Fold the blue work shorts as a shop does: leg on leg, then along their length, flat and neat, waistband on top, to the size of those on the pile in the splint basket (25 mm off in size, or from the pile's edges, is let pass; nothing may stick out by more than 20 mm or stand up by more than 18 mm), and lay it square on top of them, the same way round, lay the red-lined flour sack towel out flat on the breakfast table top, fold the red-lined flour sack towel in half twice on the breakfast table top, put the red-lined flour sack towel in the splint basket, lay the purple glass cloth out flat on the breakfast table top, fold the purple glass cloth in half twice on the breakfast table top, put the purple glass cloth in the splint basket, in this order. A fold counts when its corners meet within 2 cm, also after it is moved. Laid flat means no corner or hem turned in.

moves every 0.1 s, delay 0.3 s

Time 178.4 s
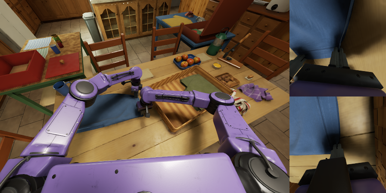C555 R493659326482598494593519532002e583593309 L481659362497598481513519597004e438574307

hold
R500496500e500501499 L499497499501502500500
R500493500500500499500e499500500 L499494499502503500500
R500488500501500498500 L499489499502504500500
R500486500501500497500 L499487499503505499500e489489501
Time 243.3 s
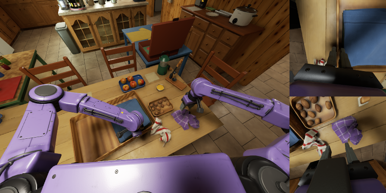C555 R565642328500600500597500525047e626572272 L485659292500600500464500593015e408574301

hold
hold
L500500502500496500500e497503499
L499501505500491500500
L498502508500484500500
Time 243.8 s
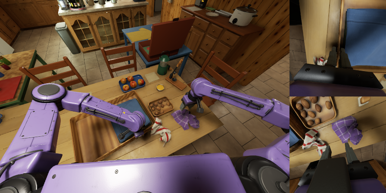C555 R566642328500600500597500525047e627572272 L488659291500600500459500591015e410574302

L498502510500481500500
L498502512500478500500
L498502512500478500500e498500499
L498502512500478500500e497500499
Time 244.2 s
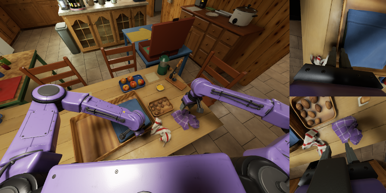C555 R566642328500600500597500525047e627572272 L487660293500600500448500585015e409575302

L497502512500478500500e498500499
L497502513500478500500e498500499
L497502512500478500500e498500499
L498501512500478500500e498500499
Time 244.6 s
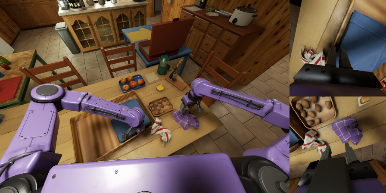C555 R565642328500600500597500525047e626572272 L486660297500600500430500571015e409574302

L498502512500478500500e500498500
L498502512500478500500e499497500
L498502512501478500500e500499500
L498501512501478500500e500498500
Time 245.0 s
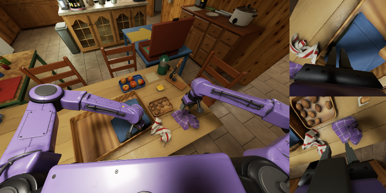C555 R566642328500600500597500525047e627572272 L485661302500600500412500547015e408574301

L498501512500478500500e500499500
L497502512500478500500e500498500
L497502512500478500500e500499500
L497502512500478500500
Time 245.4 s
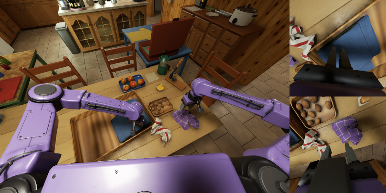C555 R566642328500600500597500525047e627572272 L485662306500600500402500521015e408573301

L498502512500478500500
L498502512500478500500e500500500
L498502511500479500500e501502500
L498501509500483500500
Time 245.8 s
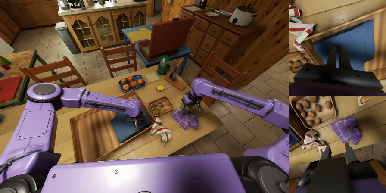C555 R566641328500600500597500525047e627571272 L484662310500600500400500494015e408572301

L499501507500488500500
L499500504501493500500
hold
hold
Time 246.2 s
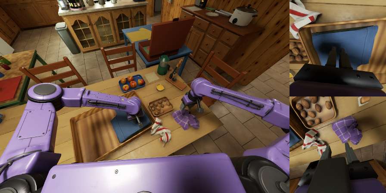C555 R566642328500600500597500525047e627572272 L483663314500600499404500471015e408573301

hold
L503500501500505500506
L505500502500510500500
L509501504500516500500
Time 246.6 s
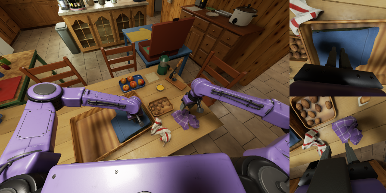C555 R565642328500600500597500525047e627572272 L483663315500600500406500467015e408572301

L510501504500519500500e509507503
L512501505500521500500e509508503
L511501504500522500500e507508502
L510501505500522500500e510505503
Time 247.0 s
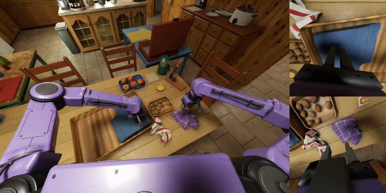C555 R566642328500600500597500525047e627572272 L485663316500600500402500479021e410573302

L511502504500522500500e510505503
L510503504500522500500e510506503
L510503504500522500500e508507502
L509503504500522500500e509506502
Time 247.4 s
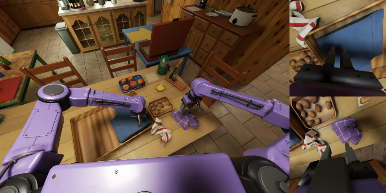C555 R566642328500600500597500525047e627572272 L488664317500600500400500502021e413575303

L509503504500522500500e507508501
L510503503500522500500
L509503503500522500500
L509504502500522500500
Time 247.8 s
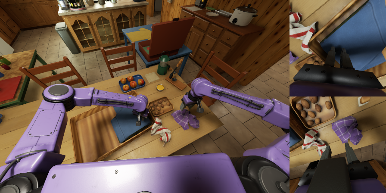C555 R565642328500600500597500525047e627572272 L492665319500600500405500532021e416577304

L508504502500522499500
L508506502500522499500e506509500
L508507503500521500500e507510500
L508509502500521500500e509512500
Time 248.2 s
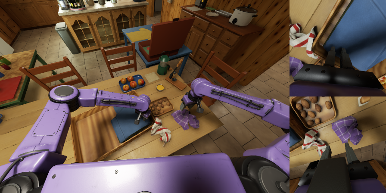C555 R566642328500600500597500525047e627572272 L495666320500600500415500553021e419579304

L507509502500521500500e508510500
L505508501500517500500e504509499
L504507501500513500500e503507499
L503507500
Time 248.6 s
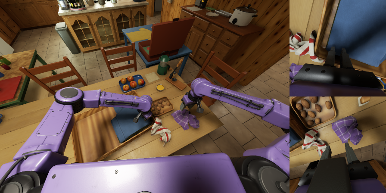C555 R566642328500600500597500525047e627572272 L498669321500600500434500576021e422583305

L502509500
L502512500
L502512501
L502511502
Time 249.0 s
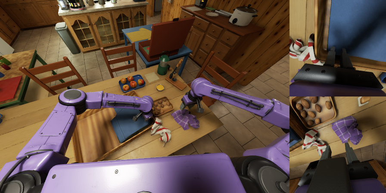C555 R566642328500600500597500525047e627572272 L500671321500600500446500584021e423585304

L502509502
L502508501
L502507501
L502505501
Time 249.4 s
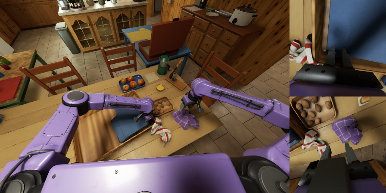C555 R565642328500600500597500525047e627572272 L500675321500600500446500584021e425587304

L501504501
L501502500
hold
hold
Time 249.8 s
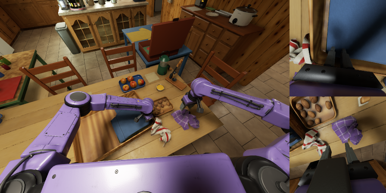C555 R566642328500600500597500525047e627572272 L501678322500600500446500584021e426589304

hold
L500502500
L501504500
L501505501
L502505501
L501504501
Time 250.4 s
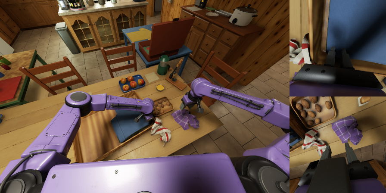C555 R566642328500600500597500525047e627572272 L501678322500600500446500584021e427589304

L501503500
L501502500
L501502500
hold
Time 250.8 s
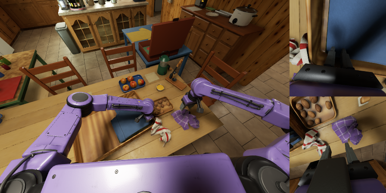C555 R566642328500600500597500525047e627572272 L502680322500600500446500584021e428590304

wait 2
L500498500e498503499
L500495500
L500491500
L500487500
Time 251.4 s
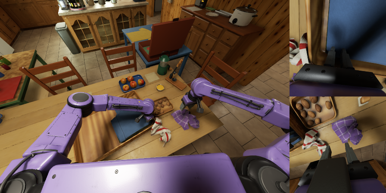C555 R566642328500600500597500525047e627572272 L502680322500600500446500584021e428590304

L499484499500496500500
L497483499500491500500
L494481497500485500500
L491480497500482500500e488487501
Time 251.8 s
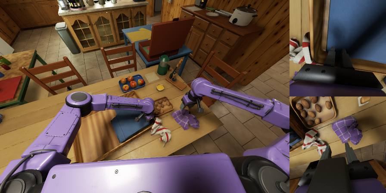C555 R566642328500600500597500525047e627572272 L502677322500600500446500584021e427589304

L489481496500480500500e486487500
L489484496500479500500e486490499
L489488496500479500500
L489491495500479500500
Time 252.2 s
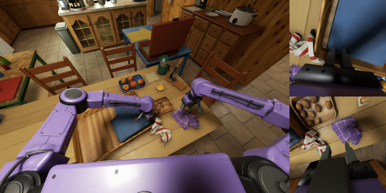C555 R565642328500600500597500525047e627572272 L500670321500600500432500574021e424584305

L488492495500479500500
L488493495500479500500
L487493495500478500500e489492498
L487494495499478500500e490493498
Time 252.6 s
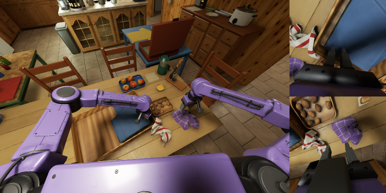C555 R566642328500600500597500525047e627572272 L496666320500600500416500554021e420581305

L487495495499479500500e488494497
L487495495500479500500e489493497
L487496495500479500500e487494496
L486497495500479500500e487493496
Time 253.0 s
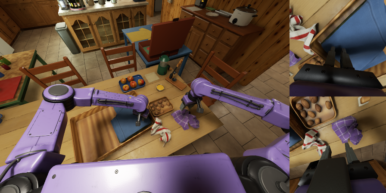C555 R566642328500600500597500525047e627571272 L492663318500600500405500530021e416577304

L486498495500479501500e487494496
L486498494500480501500
L488498495500483501500
L491499497500488500500
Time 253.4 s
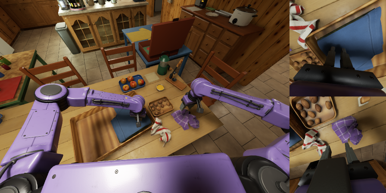C555 R566642328500600500597500525047e627571272 L487662316501600500400501505021e411575303

L495500498500493500500
hold
hold
hold
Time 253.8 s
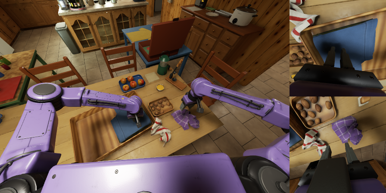C555 R566642328500600500597500525047e627572272 L483662315500600500401500485021e408573301

L493500496500499500493
L484501492500496500500
L473503487500493500500e476499488
L467505485500491500500e468502483
L463509482499490500500
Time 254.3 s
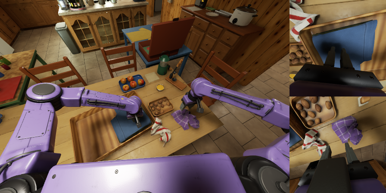C555 R565642328500600500597500525047e627572272 L483662314500600500401500483016e407572301

L463511482500490500500
L464514482500490500500
L466516483500489500500
L468520484499489500500e475509478
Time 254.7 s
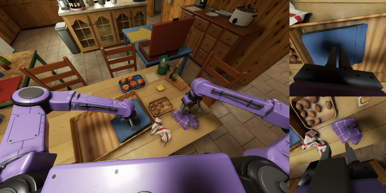C555 R566642328500600500597500525047e627572272 L472663309500600500403500474014e398573296

L471523485499490500500e480512480
L477522488500492500500e485511484
L484518492500494501500e491509490
L492516496
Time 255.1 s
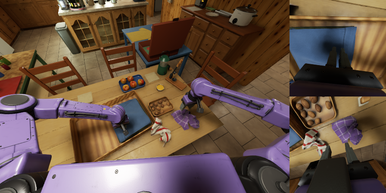C555 R565642328499600500597500525047e627572272 L460669303500600500408500462014e388574288

L497517499
L499516500500500500500
L500514501
L500509500
